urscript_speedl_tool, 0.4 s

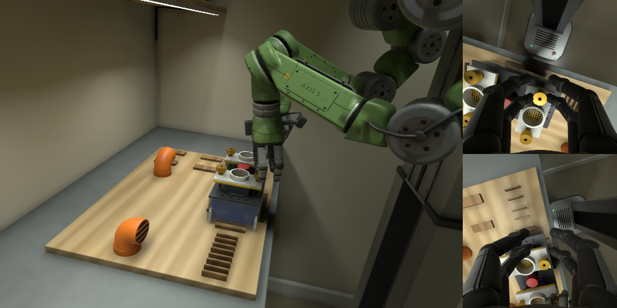R 142 297 848, 5 99 10, 91 -1 -41, 33, tips 18 -24 147, 18 24 147, -18 25 147, -18 -25 147. L 119 318 668, 16 98 7, 9 6 -99, 27, tips 18 21 147, 18 -21 147, -18 -17 146, -18 18 147. Base. Camera 473, 4 39 92, 100 -10 0

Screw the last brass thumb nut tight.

speedl(in_tool([0.000, 0.000, 0.000, 0.00, 0.00, 0.00]), a=5) # right
rq_move(189) # right
set_thumb([0.000, 0.000, 0.000]) # right
set_index([0.000, 0.000, 0.000]) # right
set_middle([0.000, 0.000, 0.000]) # right
set_ring([0.000, 0.000, 0.000]) # right
speedl(in_tool([-0.001, 0.011, -0.001, -0.08, 0.01, 0.52]), a=5) # left
rq_move(201) # left
set_thumb([0.000, 0.000, 0.000]) # left
set_index([0.000, 0.000, 0.000]) # left
set_middle([0.000, 0.000, 0.000]) # left
set_ring([0.000, 0.000, 0.000]) # left
set_base([0.000, 0.000, 0.000])
